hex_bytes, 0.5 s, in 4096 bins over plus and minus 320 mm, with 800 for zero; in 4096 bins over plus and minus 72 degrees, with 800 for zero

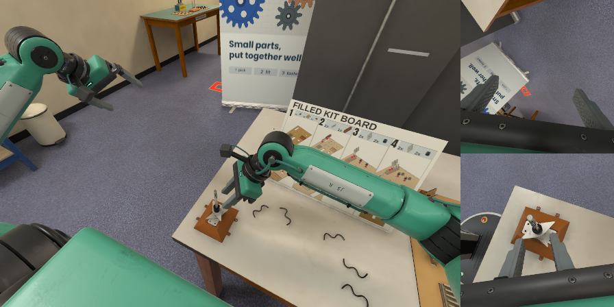R -10 480 316, -53 85 -3, -6 0 100, 37. L -316 287 542, 33 76 56, -83 51 -21, 110. Base. Camera 1382, 0 70 72, 100 0 0

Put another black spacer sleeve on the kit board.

7FE7FD8E1800800800A9C800800800800800800000800800800
